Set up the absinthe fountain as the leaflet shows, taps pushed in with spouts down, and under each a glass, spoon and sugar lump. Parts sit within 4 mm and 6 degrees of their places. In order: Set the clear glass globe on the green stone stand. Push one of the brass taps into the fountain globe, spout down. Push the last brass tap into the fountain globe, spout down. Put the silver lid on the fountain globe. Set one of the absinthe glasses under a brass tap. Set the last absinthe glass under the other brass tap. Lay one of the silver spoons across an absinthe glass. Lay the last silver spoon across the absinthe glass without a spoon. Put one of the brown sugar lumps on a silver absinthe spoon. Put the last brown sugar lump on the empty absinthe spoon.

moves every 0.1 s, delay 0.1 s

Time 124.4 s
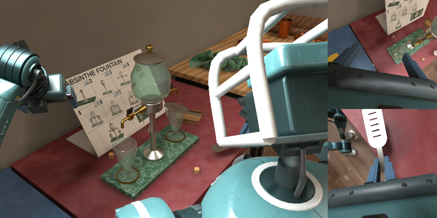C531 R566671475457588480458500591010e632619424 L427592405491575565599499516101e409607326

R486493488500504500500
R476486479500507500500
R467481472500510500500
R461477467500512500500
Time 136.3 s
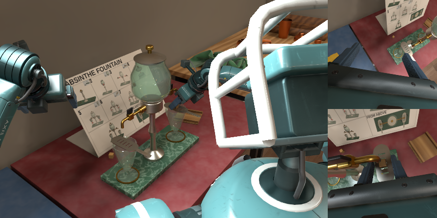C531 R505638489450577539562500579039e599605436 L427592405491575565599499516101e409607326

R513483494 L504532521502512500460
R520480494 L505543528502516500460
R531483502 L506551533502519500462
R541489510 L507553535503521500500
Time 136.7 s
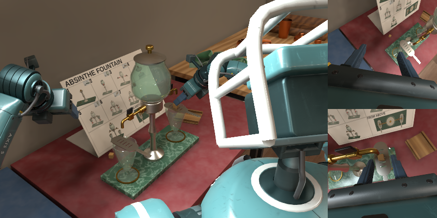C531 R510631487450577539562500579039e605603435 L429605414502574567600498499069e409614324

R547495516 L508553537504521500500
R547498518 L509553538505521500500
R536500515 L510552538505519499500
R523501510 L511551539504516499500
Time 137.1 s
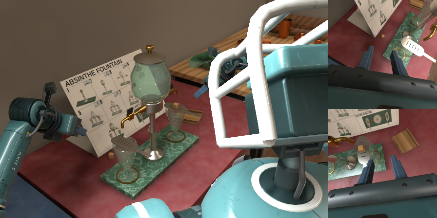C531 R530628492449577539561501579039e618604431 L432629429523570567595499468040e411626327

R511501505 L512551539504512499500
L513550539504509499500
L514549537503506499500
R499500500 L514545533
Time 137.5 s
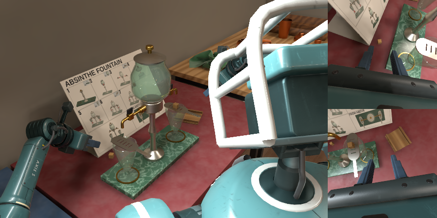C531 R536628495449577539561501579039e622604430 L437651446538566565586500450040e417637338

L512534525501500499500
L508522517
L504511508
hold
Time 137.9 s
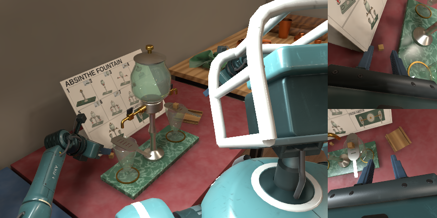C531 R536628495450577539561501579039e621604430 L442666457540564565585500448040e423643347

hold
L501504502
L502509505
L505514509500501500500
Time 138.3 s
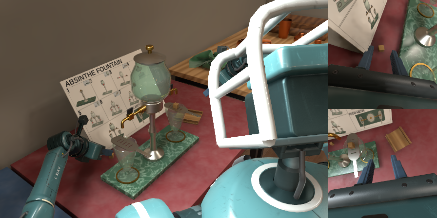C531 R536628495449577539561501579039e621604430 L443668458540564565585500448040e424643348

L507516512
L508516513
L506513511
L504508508
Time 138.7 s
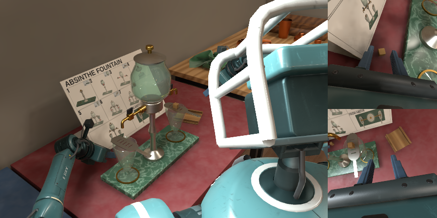C531 R536628495450577539561501579039e621604430 L446675463541564565585500447040e428646352

L502504504
L501502502
hold
L500500500
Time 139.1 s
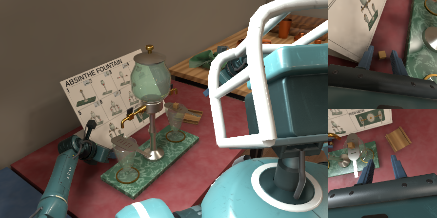C531 R536628495449577539561501579039e621604430 L447677465540564565585500447040e430646354

L500499499500500500460
hold
hold
hold
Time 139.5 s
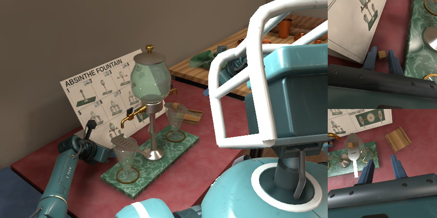C531 R536628495449577539561501579039e621604430 L447677465540564565585500447022e429646354

hold
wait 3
L500498500
L500494500
L499486499
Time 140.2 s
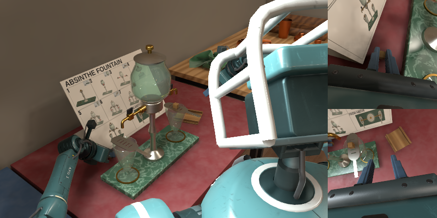C531 R536628495449577539561501579039e621604430 L447676465540564565585500447015e429646354

L497479495
L493472488501501500500
L490466480500502500500
L490460472500503500500
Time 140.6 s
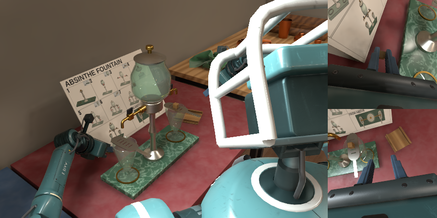C531 R536628495449577539561501579039e621604430 L445668462540564565585500447015e426643352

L493457467500504500500
L499455464500504500500
L507456463500504499500
L517461463500503499500
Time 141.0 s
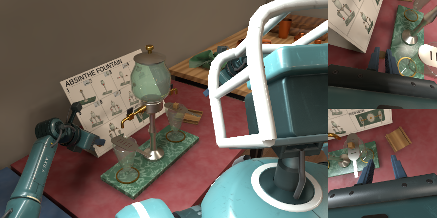C531 R536628495449577539561501579039e621604430 L442649448543564563582501443015e418637342

L527468465500503500500
L534479472499503500500
L537488481
L534497493
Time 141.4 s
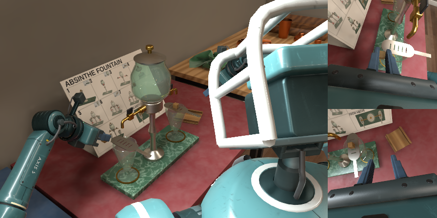C531 R536628495449577539561501579039e621604430 L452635434545564562580501440015e414632333

L526502504500501500500
L517503509
L509502508
L504501504
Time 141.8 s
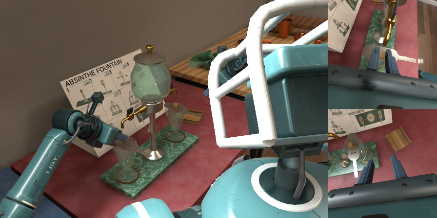C531 R536628495450577539561501579039e621604430 L464635434546565561579500439015e415633337

hold
hold
L500501501
L500503501
L500505501
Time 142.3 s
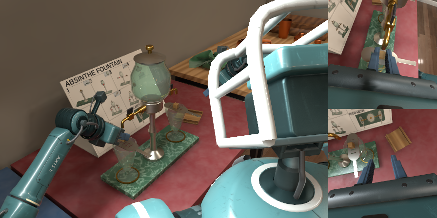C531 R536628495449577539561501579039e621604430 L465635435546564561579500439015e415633338

L500506501
L500506501
L501505501
hold
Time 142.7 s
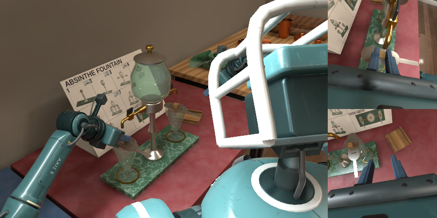C531 R536628495449577539561501579039e621604430 L465638435546564561579500439015e416634338

L500501500500500499525
hold
hold
hold
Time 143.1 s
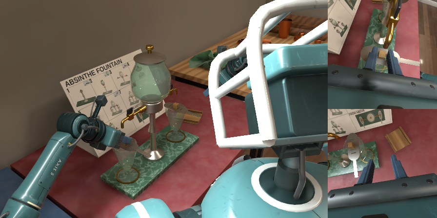C531 R536628495449577539561501579039e621604430 L465639435547564561579500439028e416635338

hold
hold
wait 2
R502497499 L498496497
R504494497 L494491493
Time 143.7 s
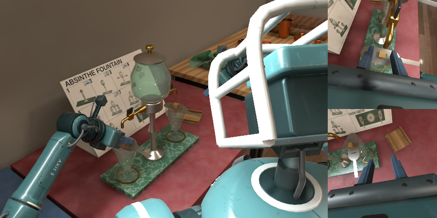C531 R536628495449577539561501579039e621604430 L465639435547564561579500439040e416635338

R507489495 L489485486
R509486494500500500520e508492496 L485481479
R509486493 L479480471
R507489494 L474482465499500500520
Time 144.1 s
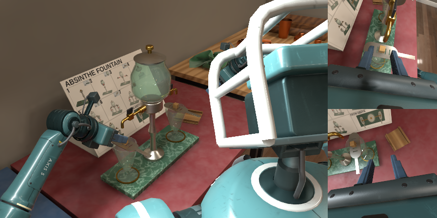C531 R539624493449577539561501579040e624602429 L461632429547564561579500439040e413631332

R505493496 L471485462
R503496498 L472487463
L478490471
L486494481
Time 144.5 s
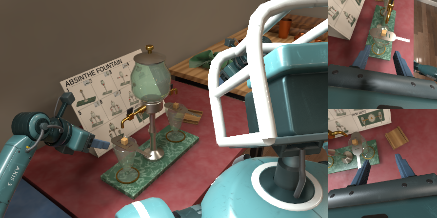C531 R541621491449577539561501579059e626601428 L448625414547564561580499440059e410624315

L493498491
L498499498500500501500
hold
hold
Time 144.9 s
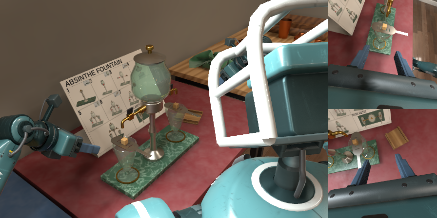C531 R541621491449577539561501579059e626601428 L444624409546564561580500439060e409621308

hold
hold
hold
hold
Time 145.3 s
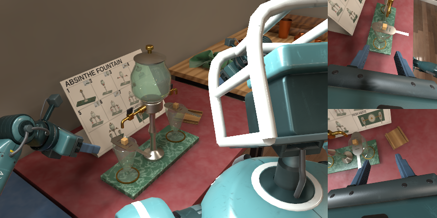C531 R541621491449577539561501579059e626601428 L445624409546565561580500439060e409621309

hold
hold
hold
hold
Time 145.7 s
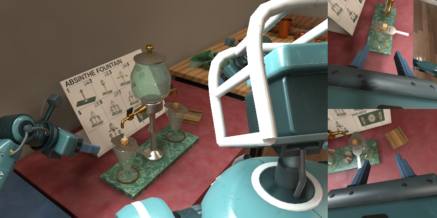C531 R541621491449577539561501579059e626601428 L445624409546565561580500439060e409621309

done
